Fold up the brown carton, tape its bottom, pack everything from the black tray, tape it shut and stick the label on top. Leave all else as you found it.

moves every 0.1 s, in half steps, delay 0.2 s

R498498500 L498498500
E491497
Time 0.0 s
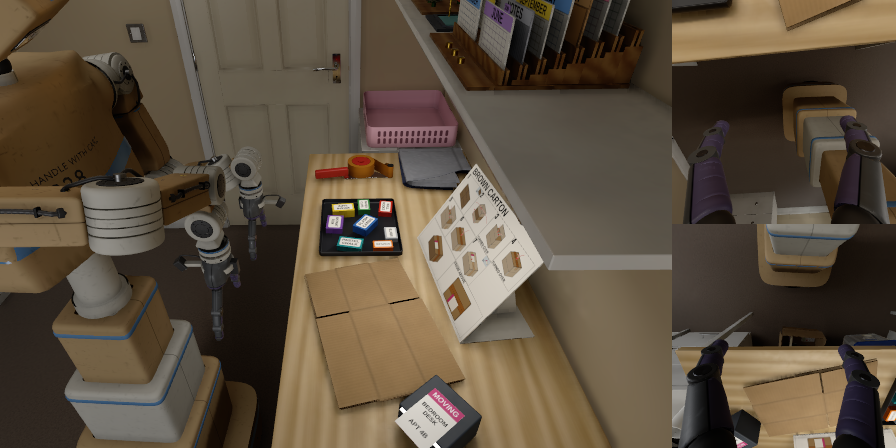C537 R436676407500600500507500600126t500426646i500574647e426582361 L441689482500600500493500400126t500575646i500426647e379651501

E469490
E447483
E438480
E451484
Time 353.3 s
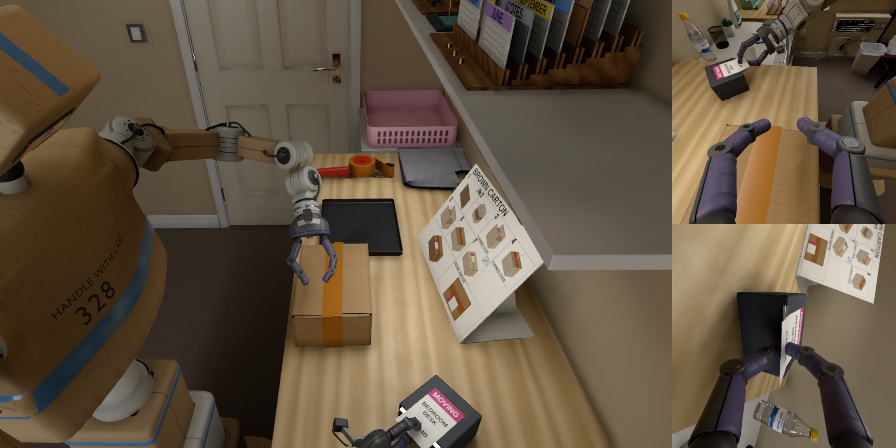C537 R530702350574537556530407522000t500494645i500507646e430654288 L483671422512557419401500486030t500523646i500477647e424625502

hold
Rt500522486
L496496496
R494498496 L496496492
R490496492 L491494476498502500500
R482492486 L483492452494506500500
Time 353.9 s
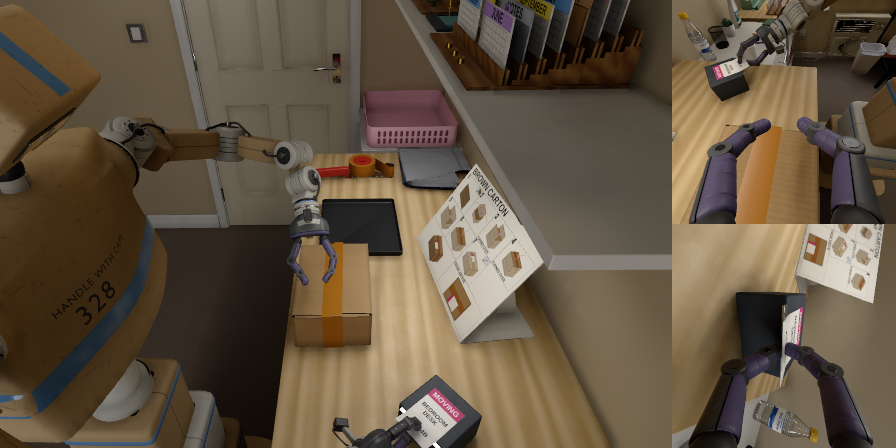C537 R530702350574537556530407522000t500495645i500506646e430654288 L483671422512558419401500485030t500523646i500477647e424625502

R474486481 L470490429498512500500
R471478479 L462488411506520502500
R471468479 L462490415514520502500
R471456477 L468494437516516500500
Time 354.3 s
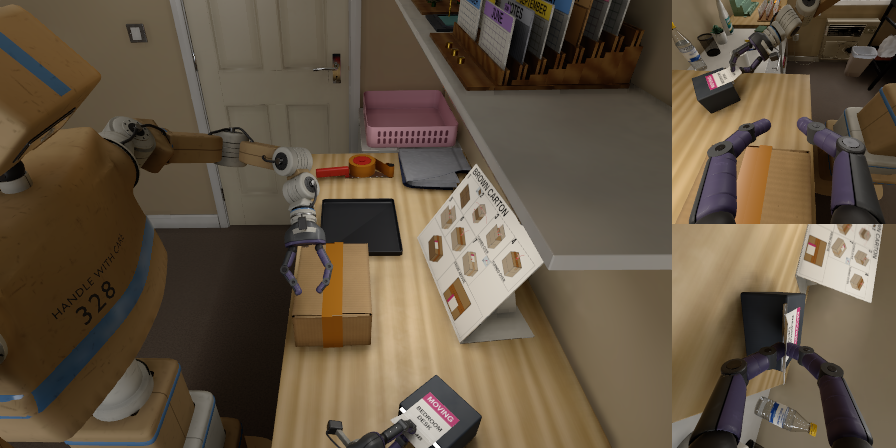C537 R526699347574538555530407523000t500496644i500506646e426655283 L478670409504557418400499494030t500523646i500477647e429628497

R469442479e483486448 L479496466514510498500
R472430481 L488496488
R476418485502498498500
R480408492504498498500
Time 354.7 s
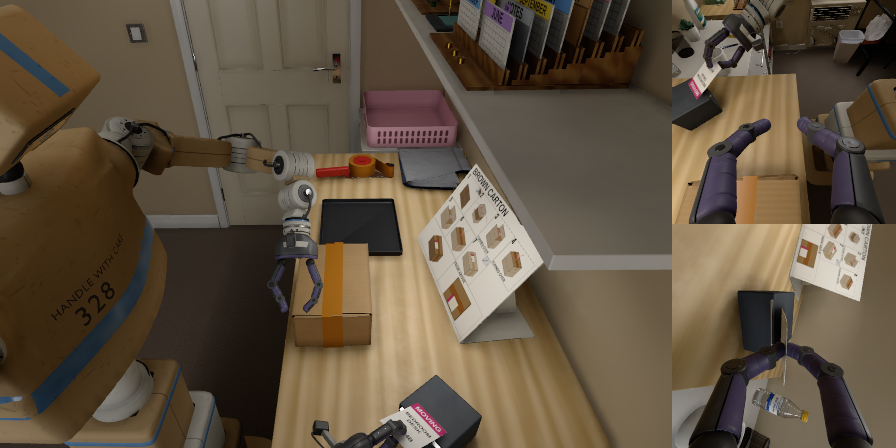C537 R520688342574538555530407523000t500496644i500506646e422653272 L473669400499564423400500502030t500523646i500477647e436628491

R474412505512496492500
R460442521526494481500
R449468533537486475500
R447488535543476473500
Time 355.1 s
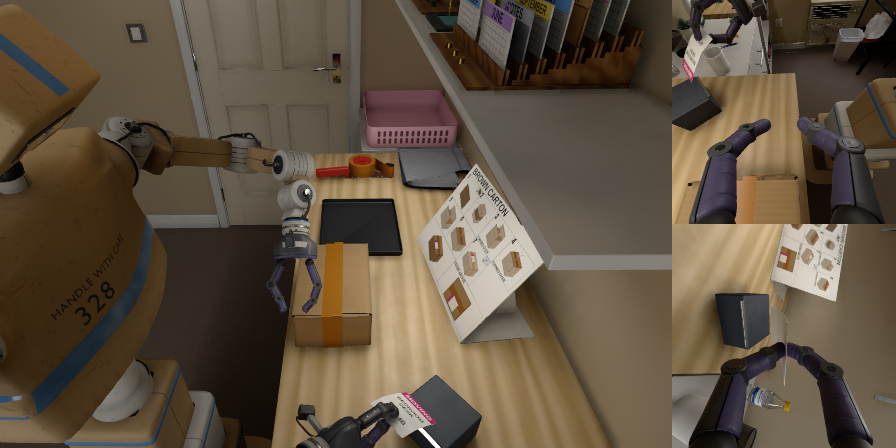C537 R514672343575528560524404515000t500496644i500506646e417652266 L473669400498564423400500502030t500523646i500477647e436628491

R453494531539462477500
R463488523528446483500
R474478517508436490500
R478472517492432496500
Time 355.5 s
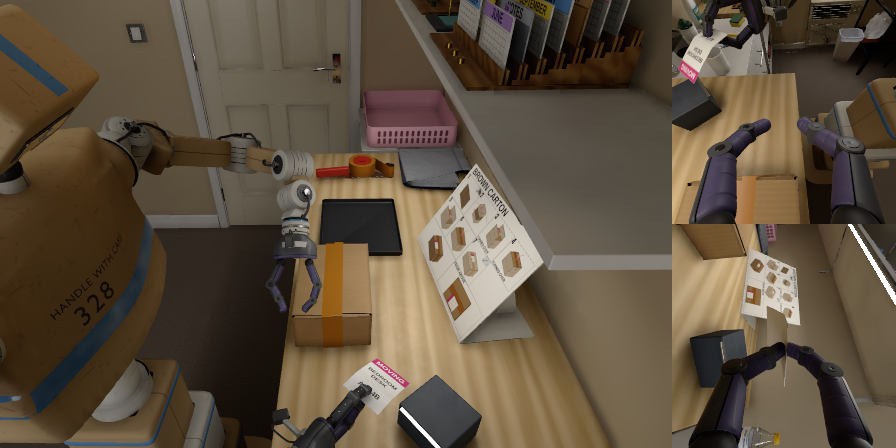C537 R505669350559500581509401494000t500496644i500506646e415654267 L473669400499564423400500502030t500523646i500477647e436628491

R475466523476438501500
R463462533460444503500i500463473
R443462543448452503500
R427464554440464501500
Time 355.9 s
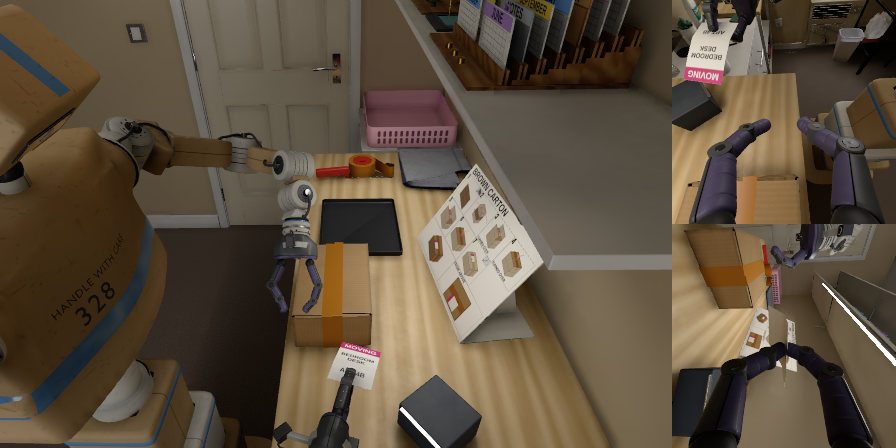C537 R498664356519513597508401512000t500496644i500506646e433638265 L473669400498564423400500502030t500523646i500477647e436628491

R413464558434476500500e556414511
R405466556432486500500
R415472546442494497500
R441480533458498497500
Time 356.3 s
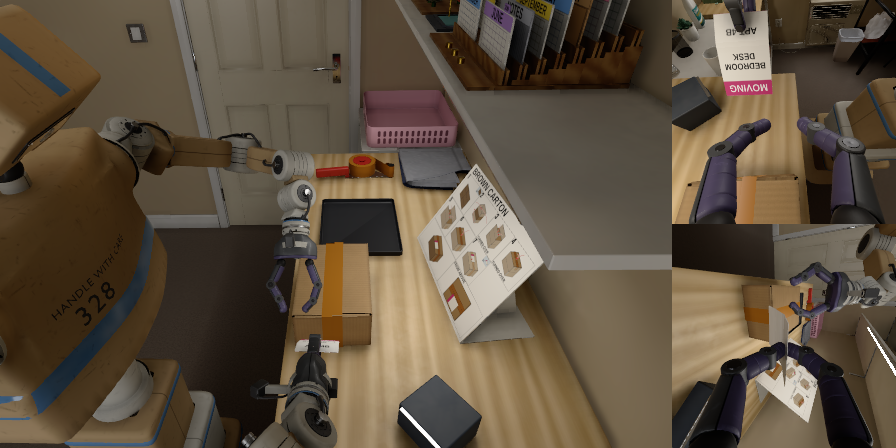C537 R481658367502555584503416555000t500496644i500506646e443621267 L473669400498564423400500502030t500523646i500477647e435628491

R464486519476498499500
R484492506490498500500
R494496500
hold
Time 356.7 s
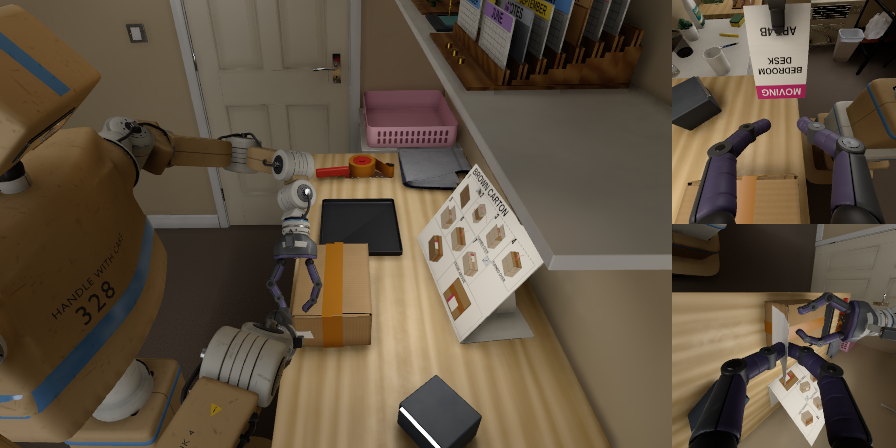C537 R473656372502571571502429571000t500496644i500506646e449614273 L473669400498564423400500502030t500523646i500477647e436628491

hold
B500502500
B501510500
B502522500
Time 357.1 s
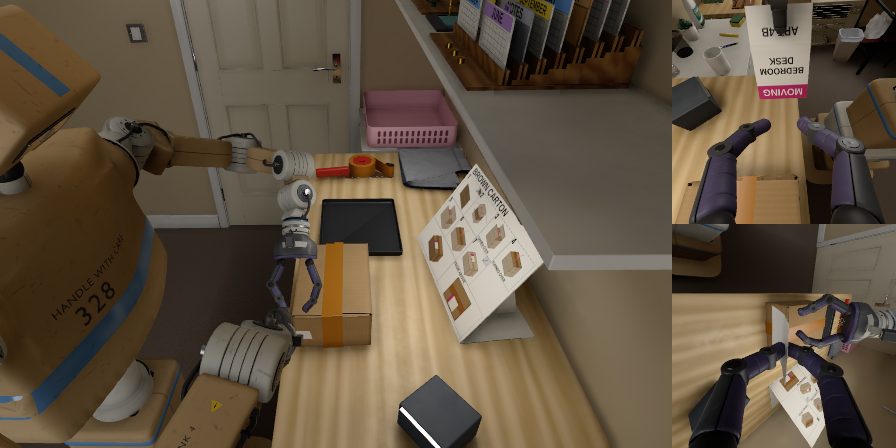C537 R473656372502570571502429570000t500496644i500506646e449614274 L473669400498564423400500502030t500523646i500477647e436628491

B503534500
B504544501
B505553501
B506559501
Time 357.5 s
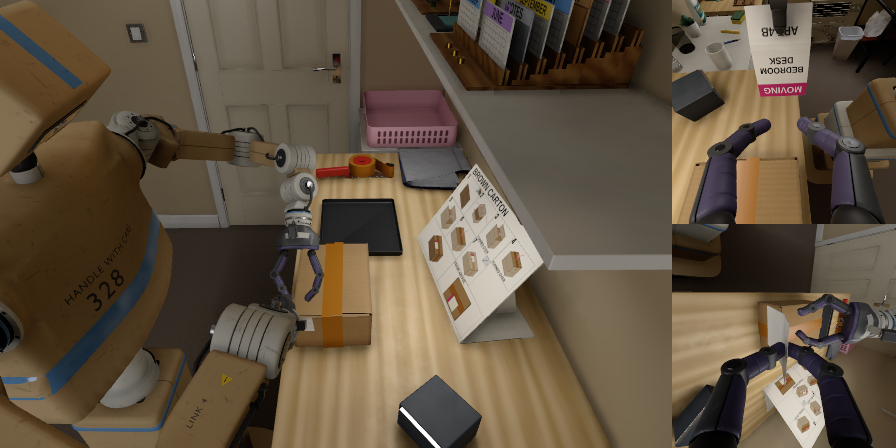C537 R474656385501570571501429570000t500496644i500506646e451614287 L475669413499564423400500502030t500523646i500477647e437628505

B506565501
B506567501
B507569501
Rt500521487i500462472 B507566501
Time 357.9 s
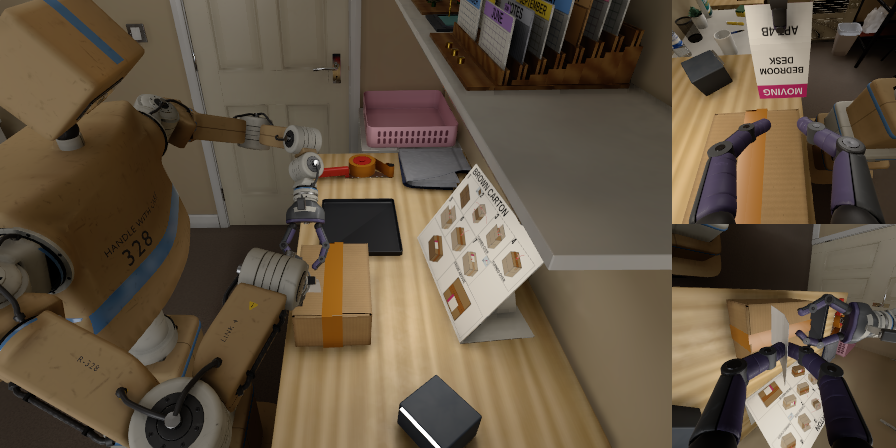C537 R477656411501570571501429570000t500496644i500506646e454614313 L478669439499564423400500502030t500523646i500477647e440628531

B506562501
B505556500
B504548500
B503537501
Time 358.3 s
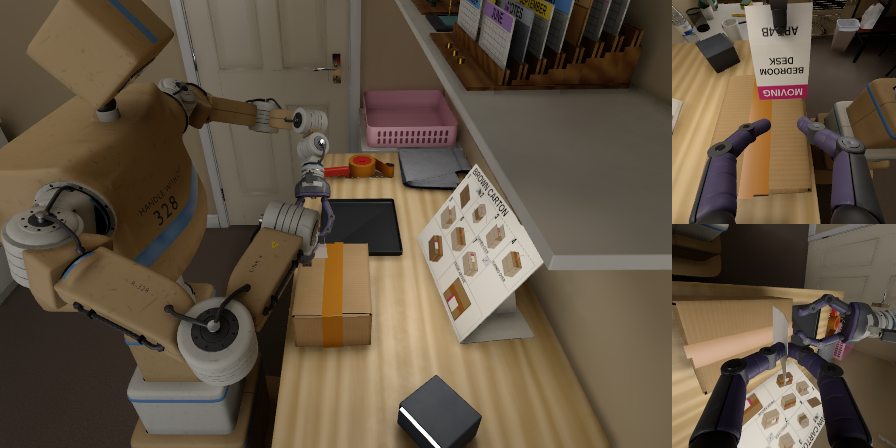C537 R480656438501571571501429571000t500496644i500506646e458614339 L481669466499564423400500501030t500523646i500477647e443628556

B502524501
B502514500
hold
hold
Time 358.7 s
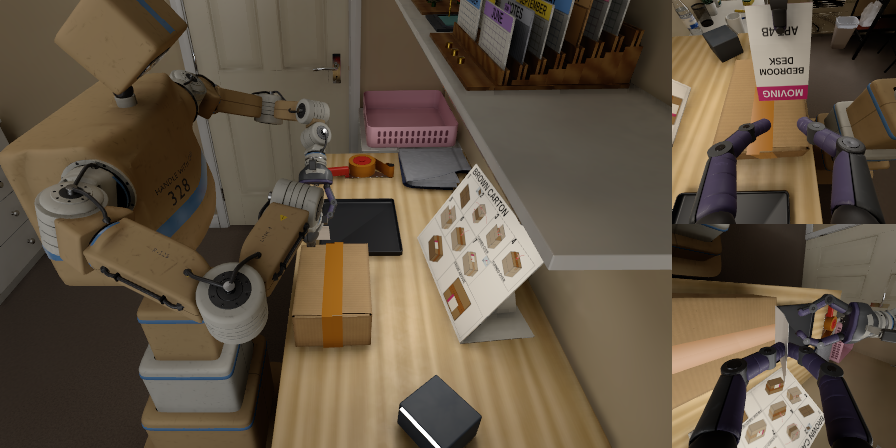C537 R482656449501570571501429570000t500496644i500506646e459614350 L482669477499564423400500501030t500523646i500477647e444628568

hold
hold
hold
hold
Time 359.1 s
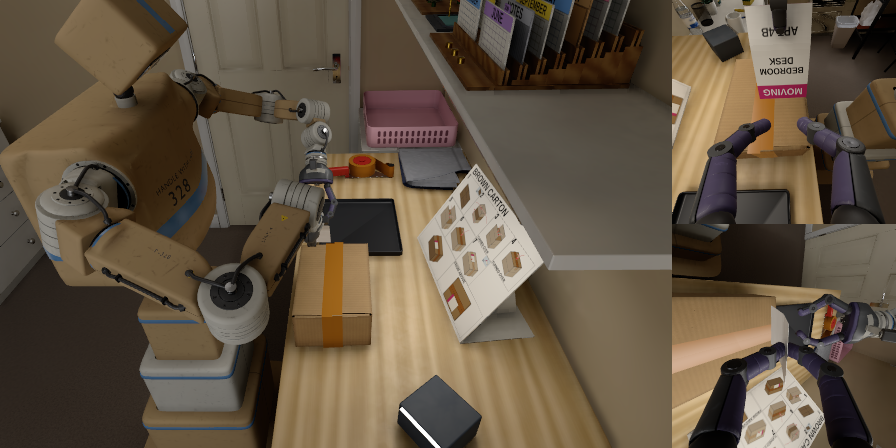C537 R482656449501570571501429570000t500496644i500506646e459614351 L482669477499564423400500501030t500523646i500477647e444628568

hold
R498500498
R496514498
R496532498
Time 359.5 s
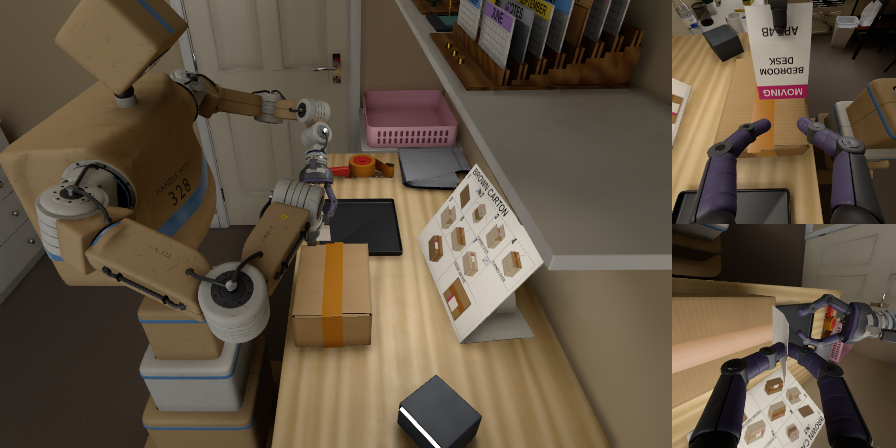C537 R482656449501570571501429570000t500496644i500506646e459614351 L482669477499564423400500501030t500523646i500477647e444628568

R496552498500502500500
R494564498
R494556494
R496542490
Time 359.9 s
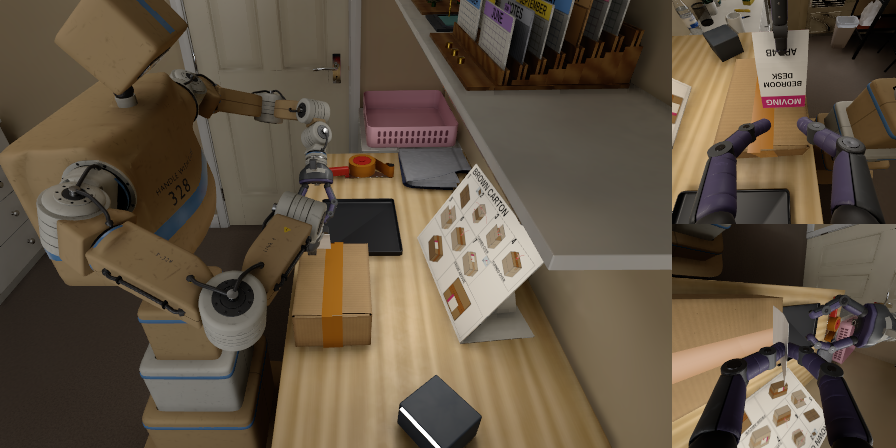C537 R481666449501571571502429571000t500496644i500506646e457620351 L482669477499564423400500501030t500523646i500477647e444628568

R498532482
R498526476498502500500 L498500498
R498526472496502500500 L498510490
R496528474 L496524478
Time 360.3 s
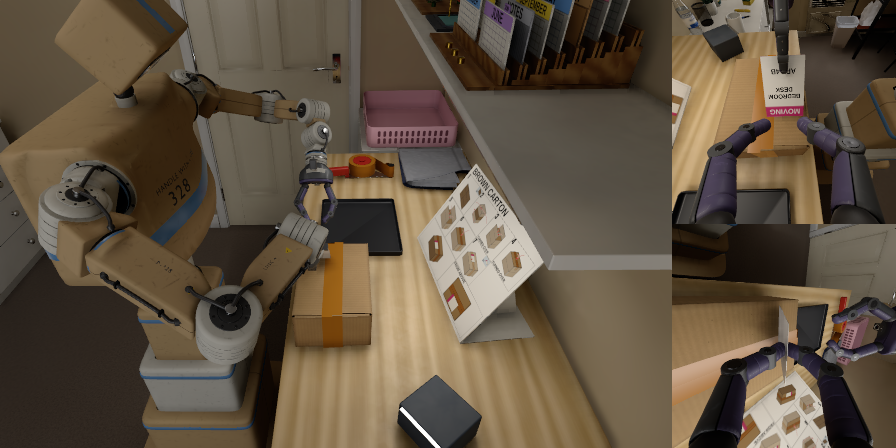C537 R481675446502571571502429571000t500496644i500506646e455624348 L482670477499564423400500501030t500523646i500477647e444628568

R498532474496500500500 L495544460500502500500
R498532476 L497558448
R498532480496500500500 L497560444
R496530484496500498500 L495550448
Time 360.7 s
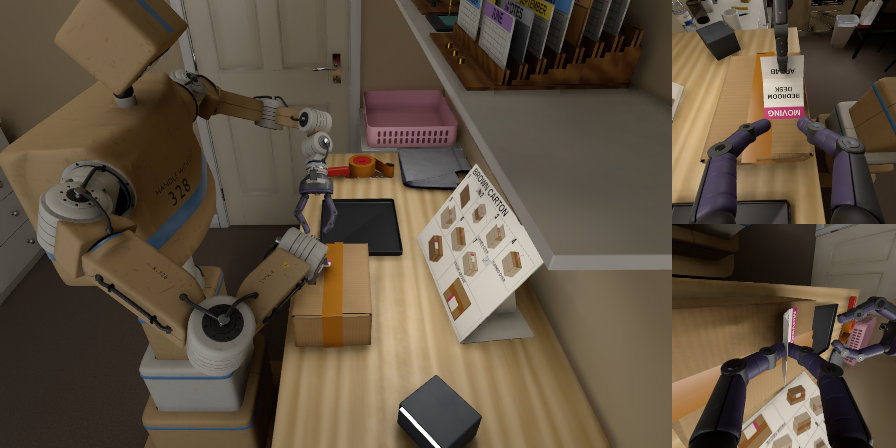C537 R481681441502573569502431573000t500496644i500506646e452627346 L482678470498564423400500503030t500523646i500477647e446634562

R498524490496500498500t500520488i500462471 L495536456
R498516494 L497524466
L498518478
L498516488
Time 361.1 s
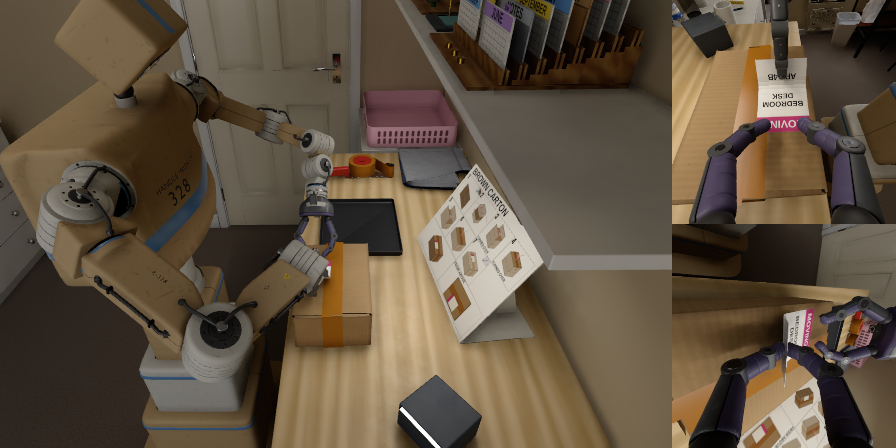C537 R481687438502574567502433574000t500495644i500506646e451629345 L482687461498564423400500503030t500523646i500477647e447639555

L496510496
L498504500
L498504500
hold
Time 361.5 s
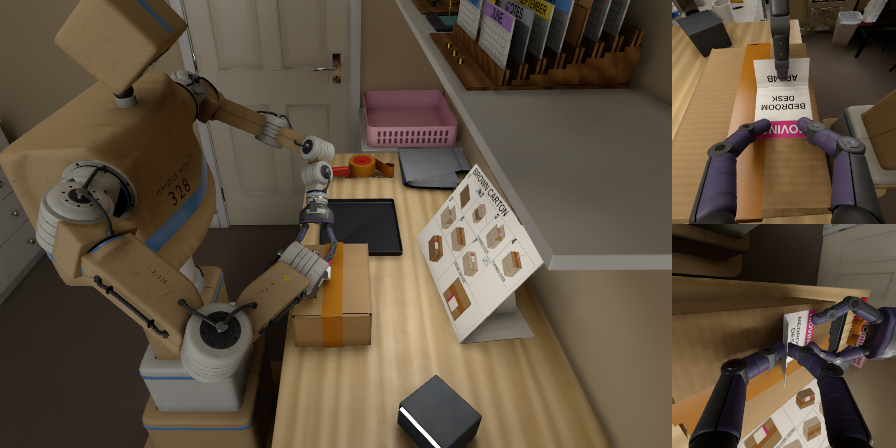C537 R481687438502574567502433574000t500495644i500506646e451629345 L482689459498564423400500502030t500523646i500477647e447640553

hold
hold
hold
R498498500
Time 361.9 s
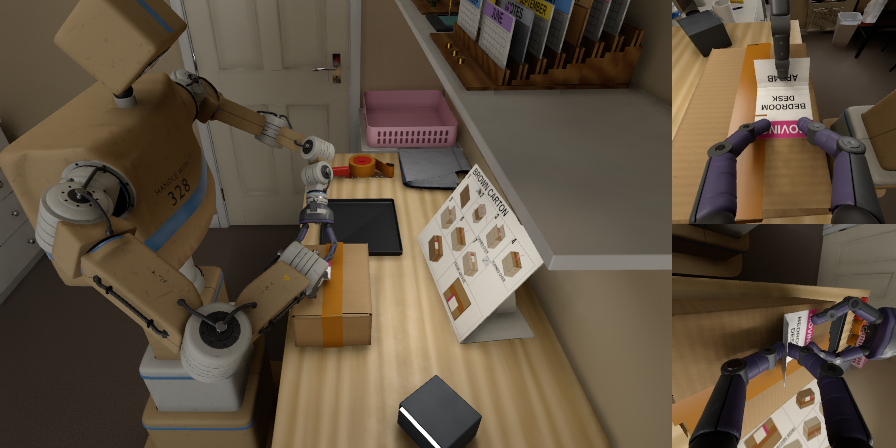C537 R481687438502574567502433574000t500495644i500506646e451629345 L482689459498564423400500502030t500523646i500477647e447640553

hold
hold
hold
Rt500511495i500478488
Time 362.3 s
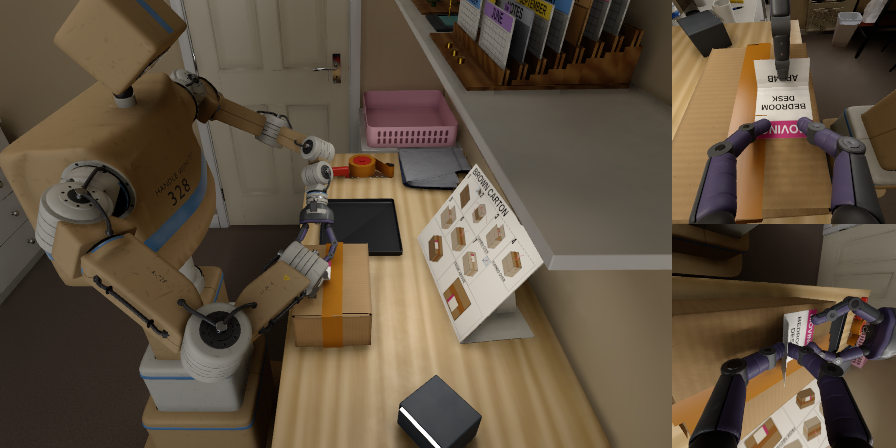C537 R481687438502574567502433574000t500495644i500506646e451629345 L482689459498564423400500502030t500523646i500477647e447640553

Rt500501500i500499500
Rt500498500i500502500 Lt500501500
Rt500496500i500504500 Li500501500
Rt500489500i500510499
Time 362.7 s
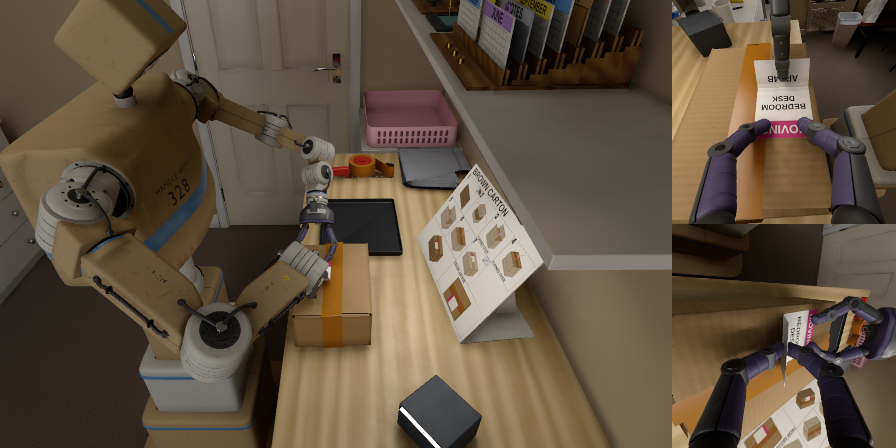C537 R481687438502574567502433574000t500494645i500507647e451629345 L482690459498564423400500502030t500523646i500477647e447640553

Rt500481500i500515500
Rt500480500
Rt500484500
R498500494t500485501
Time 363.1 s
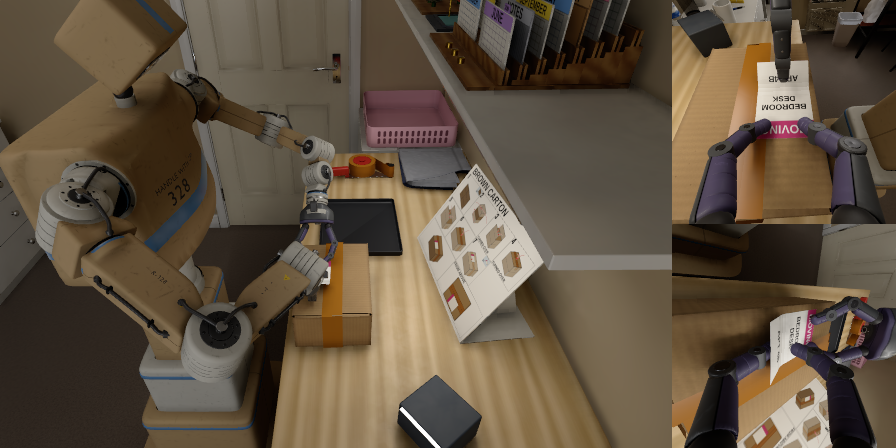C537 R481687439502574567502433574022t500481644i500520646e451629346 L482690459498564423400500502030t500524646i500477646e447641553

Rt500486502 Lt500500501i500500501
Rt500487503
R498502490t500487504
R498500492t500487504 Li500499500
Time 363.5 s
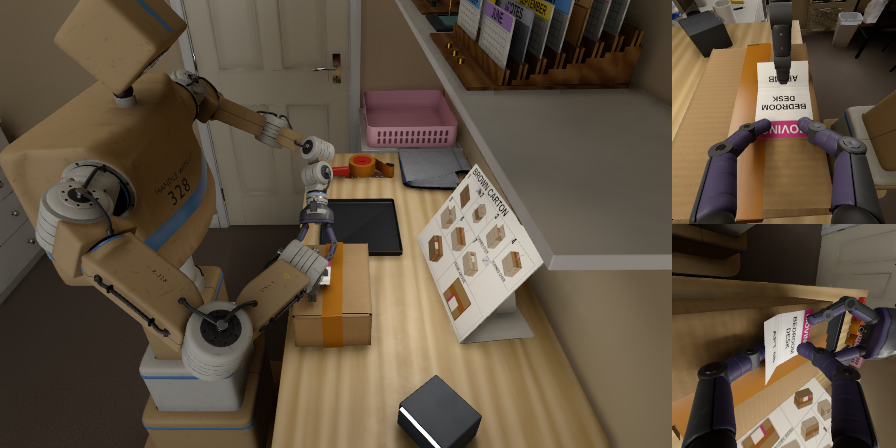C537 R481687439502574568502432574029t500477643i500523646e451629346 L482689459498564423400500502030t500524646i500477647e447641553

Rt500486504
R498502492t500487504
R498502490
R498502484
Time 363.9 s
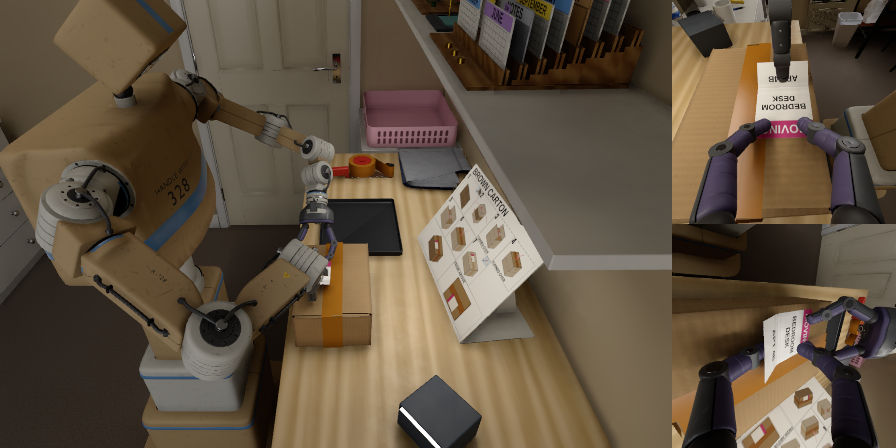C537 R481686439502574568502432574030t500476645i500523646e451628346 L482689459498564423400500502030t500523646i500477647e447640553

R498502472t500487503 Li500500499
R495496460
R495490454 L496504502
R495476468
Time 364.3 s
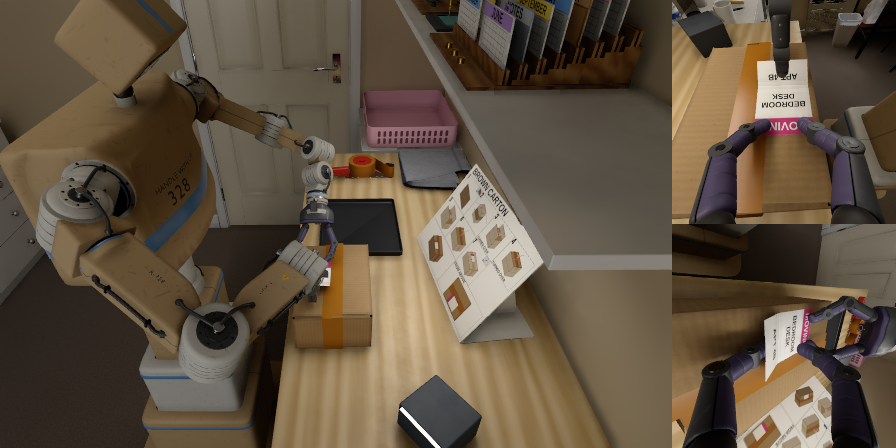C537 R481685436502574568502432574031t500475647i500523646e450628343 L482689459498563423400500502030t500523646i500477646e447641553

R498460496t500491501 Li500500501
R499458540t500498500 Lt500501500
R499476582t500503499e543492561
R502498594t500505499 Lt500501500
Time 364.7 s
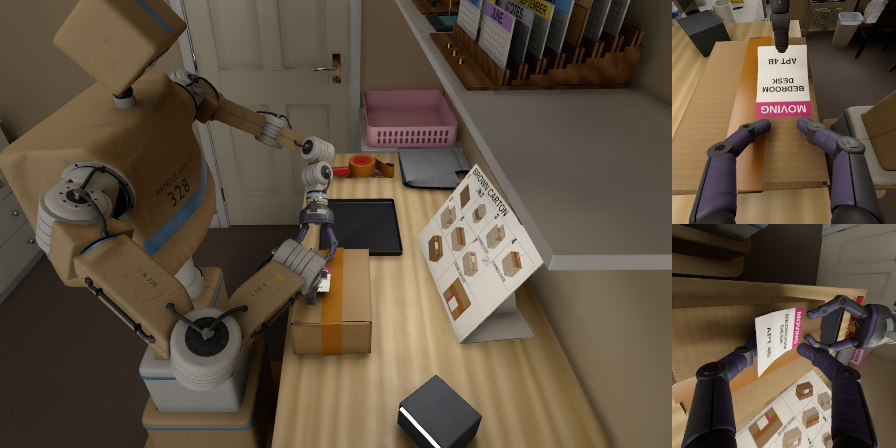C537 R481679435502574567502433574042t500464648i500523646e451625342 L482690459498564423400500502030t500523646i500477647e447641553

R497512586t500511498
R497522562t500514498 Li500499500
R497526542t500520497
R496526528t500526497
